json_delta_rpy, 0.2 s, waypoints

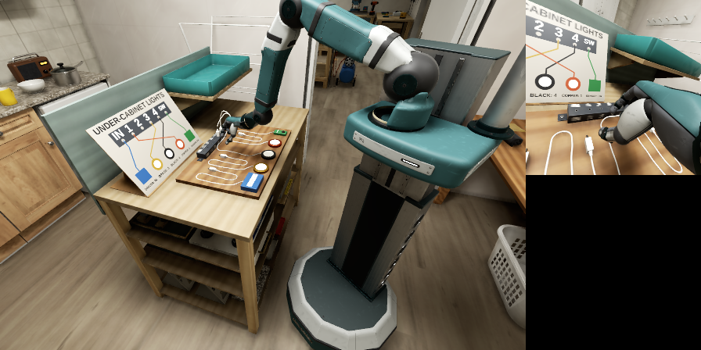R 274 -584 106, 41 -28 -87, -13 -96 25, 20, tips 15 22 124, 15 72 125, 6 43 74. Base. Camera 696 269 644, -46 -63 -62, -80 60 -2

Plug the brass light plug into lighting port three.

{"arm": {"position": {"x": 0.4, "y": 9.4, "z": -6.0}, "rotation": {"roll": 0.9, "pitch": -8.3, "yaw": -5.1}, "thumb": {"thumb_x": -0.1, "thumb_y": 0.1, "thumb_z": 0.0}, "index": {"index_x": -0.1, "index_y": 0.0, "index_z": 0.1}, "middle": {"middle_x": 0.0, "middle_y": 0.1, "middle_z": -0.4}}, "base": {"forward": 0.1, "left": 0.0, "turn_left": 0.0}}
